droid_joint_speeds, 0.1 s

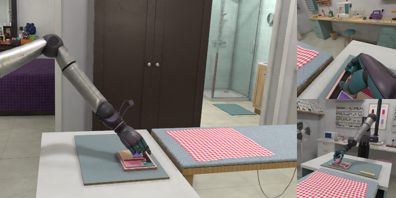R joints -9 71 -33 80 88 -12 19, 707 -230 68, 64 -3 -77, -3 -100 1, 20, tips 15 22 125, 15 71 126, 6 43 74, -10 40 66, -21 39 60. Torso joints 761. Base. Camera 20 -1380 604, 50 84 -23, 86 -50 6

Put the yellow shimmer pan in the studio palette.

[0.39, -0.25, 0.75, 0.09, -1.52, -0.28, 0.45, 0.79, 0.000, 0.000, 0.000, 0.000, 0.000, 0.000, 0.000, 0.000, 0.000, 0.000, 0.000, 0.000, 0.000, 0.000, 0.000, -0.002, 0.000, 0.000, 0.00]
